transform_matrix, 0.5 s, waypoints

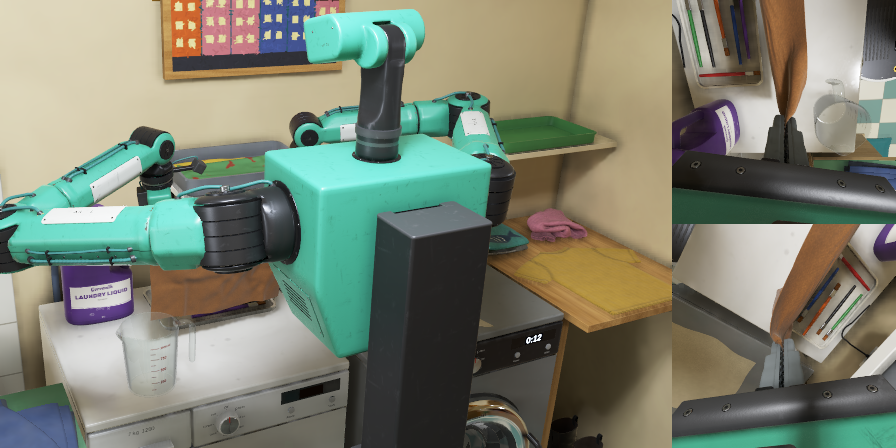R 576 -94 299, 17 15 -97, 68 70 22, 2. L 557 202 300, 9 -14 -99, -95 27 -13, 2. Base. Camera -1005 691 991, 80 -47 -38, -49 -87 5
right matrix: -0.714 0.680 0.168 0.576 0.700 0.699 0.145 -0.094 -0.019 0.222 -0.975 0.299; gripper: 0.002
left matrix: -0.282 -0.955 0.093 0.557 -0.954 0.269 -0.136 0.202 0.105 -0.127 -0.986 0.300; gripper: 0.002
base: 0.000 0.000 0.000

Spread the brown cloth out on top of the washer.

right matrix: -0.714 0.679 0.168 0.577 0.700 0.700 0.145 -0.106 -0.019 0.221 -0.975 0.300; gripper: 0.005
left matrix: -0.281 -0.955 0.093 0.557 -0.954 0.268 -0.135 0.202 0.104 -0.127 -0.986 0.300; gripper: 0.001
